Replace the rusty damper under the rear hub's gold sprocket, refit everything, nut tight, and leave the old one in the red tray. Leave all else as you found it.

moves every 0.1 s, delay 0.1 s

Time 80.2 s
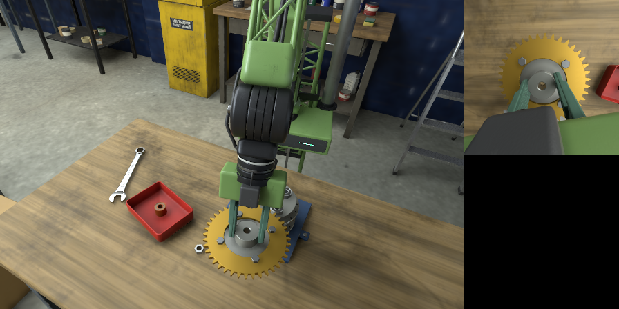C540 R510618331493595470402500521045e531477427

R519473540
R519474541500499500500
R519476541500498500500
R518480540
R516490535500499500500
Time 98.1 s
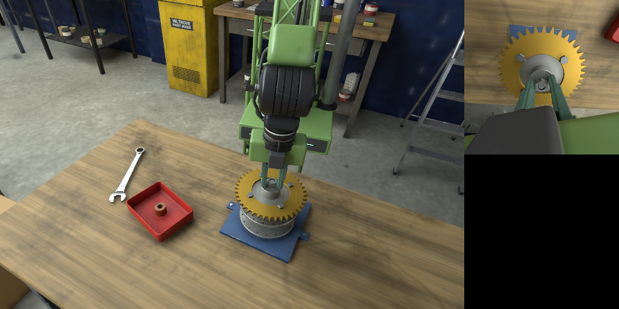C540 R525621366500600501400500505026e537470440

R500501500500460500500
R500500500500460500500
R500500500500460500500
R500500500500460500500
R500500500500460500500
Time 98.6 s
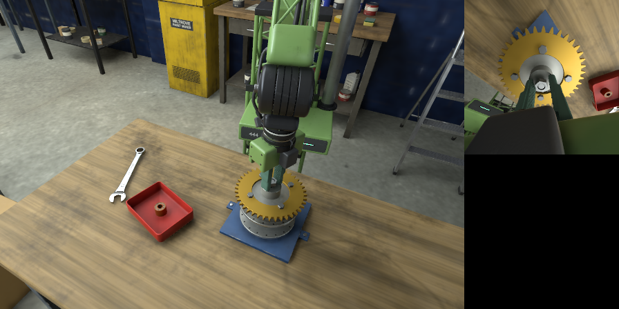C540 R525621366500600501425500434026e537470440

R500500500500461500500
R500500500500461500500
R500500500500460500500
R500500500500460500500
R500500500500460499500
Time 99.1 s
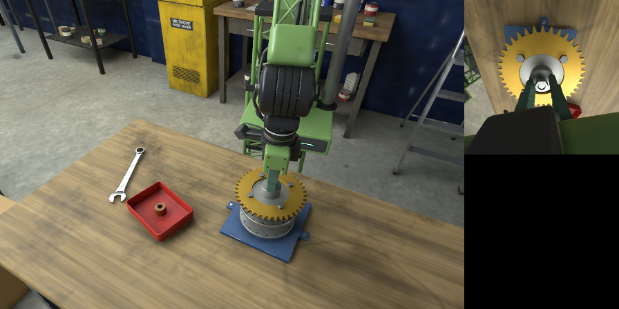C540 R525621366500600500492500400026e537470440

R500500500500460499500
R500500500500460500500
R500500500500460500500
R500500500500460500500
R500500500500460500500
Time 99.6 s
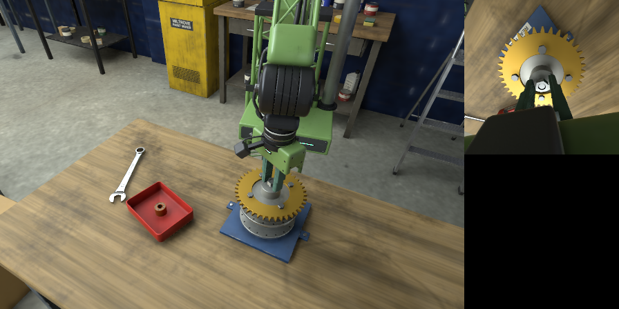C540 R525621366500600500564500423026e537470440

R500500500500464500500
R500500500500479500500
R500500500500493500500
hold
hold
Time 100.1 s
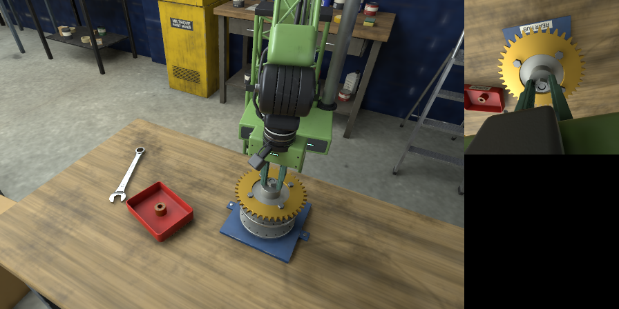C540 R525621366500600500593500464026e537470440

R500500500500501500474
hold
hold
hold
hold
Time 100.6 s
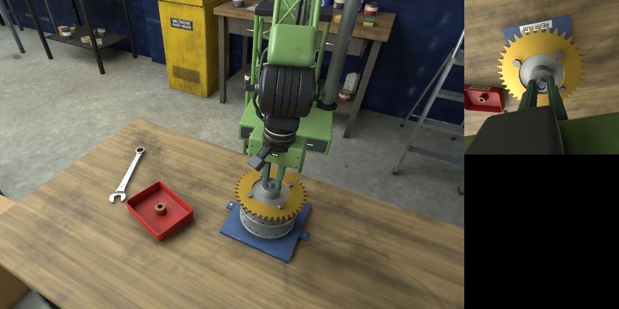C540 R525621366500600500593500463019e537470440

hold
R500500500500504500500
R500500500500518500500
R500500500500533500500
R500500500500539500500
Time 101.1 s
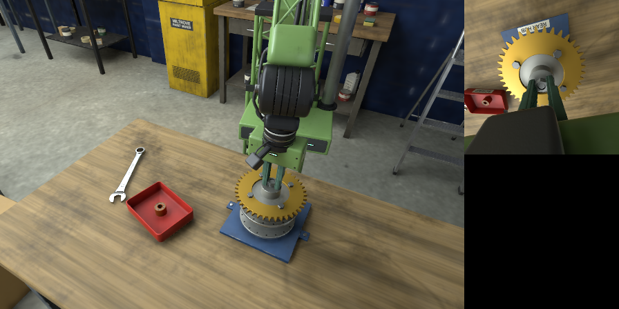C540 R525621366500600500588500452018e537470440

R500500500500540500500
R500500500500540500500
R500500500500540501500
R500500500500540501500
R500499500500540500500
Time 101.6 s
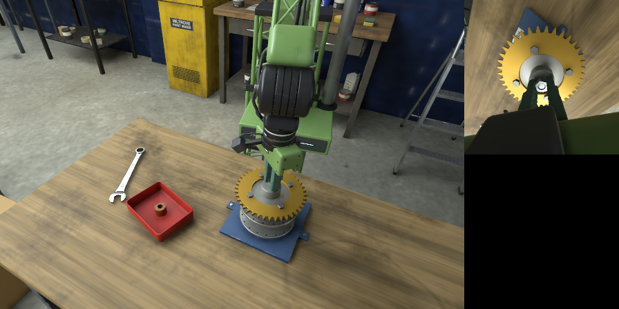C540 R525621366500600500530500405018e537470440

R500499500500540500500
R500499500500540501500
R500499500500540501500
R500499500500540500500
R500499500500540500500
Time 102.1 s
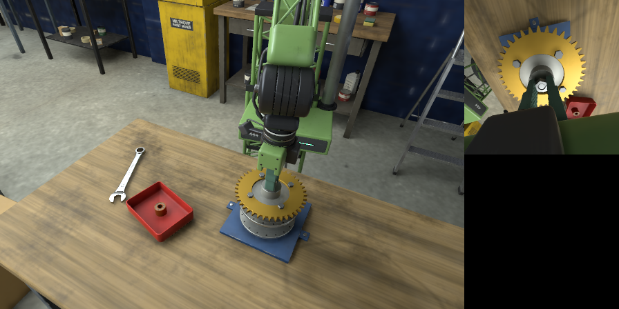C540 R525621366500600500454500411018e537470440

R500499500500540500500
R500499500500540500500
R500499500501540501500
R500499500500540500500
R500499500500540500500
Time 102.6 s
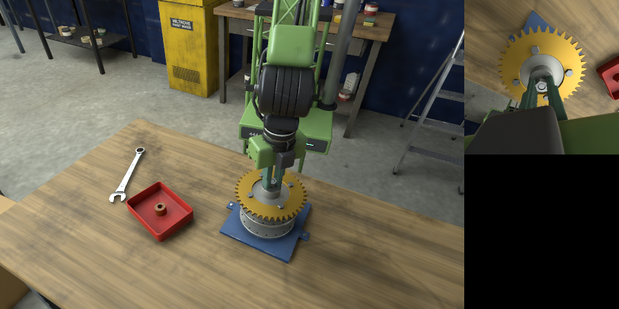C540 R525622366500600501403500476018e537470440

R500499500500540500500
R500499500500540501500
R500499500500540501500
R500499500500540500500
R499499500500540500500
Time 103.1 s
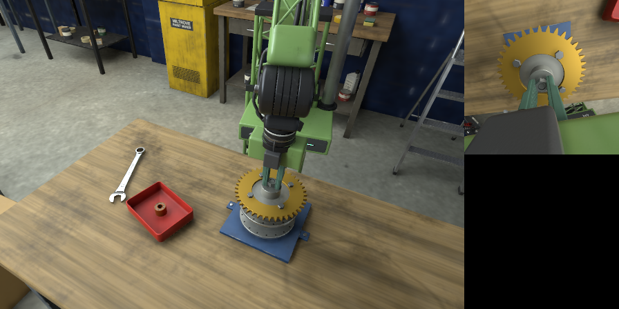C540 R525622366500600500410500544018e537470440

R499499500500540501500
R500499500500540501500
R500499500500540501500
R499499500500540501500
R499499500500540500500
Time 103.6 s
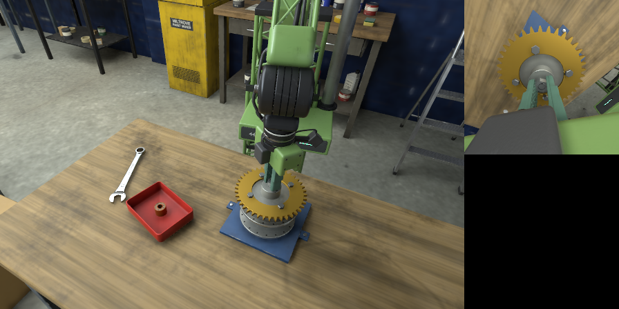C540 R525622366500600500466500594018e537470440

R499499500500540500500
R499499500500540501500
R499499500500540501500
R499498500501540501500
R499498500501540501500
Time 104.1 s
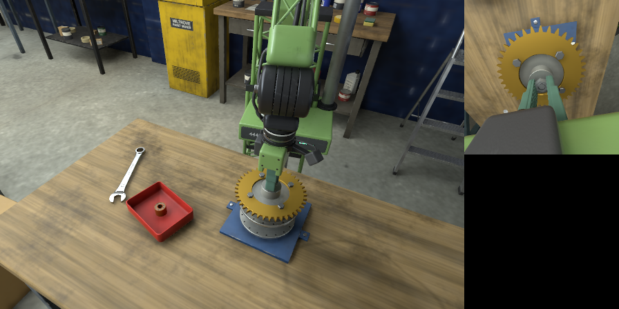C540 R525622366500600500542500591018e537470440

R499498500500534501500
R500498500500518500500
hold
hold
R499498500500500500510
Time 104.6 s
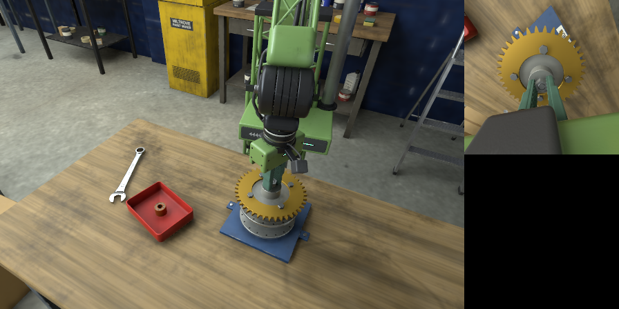C540 R525622366500600500578500562018e537470440

R499498500500500500508
hold
hold
R500501500500493500500
R500500500500477500500
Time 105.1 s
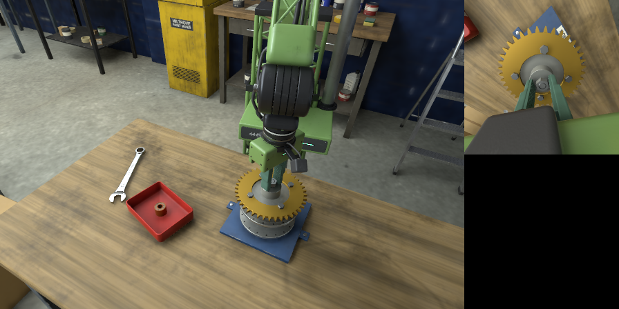C540 R525621366500600500578500562026e537470440

R500500500500465500500
R501500501500461500500
R500500500500460500500
R500500500500460500500
R500500500500460500500
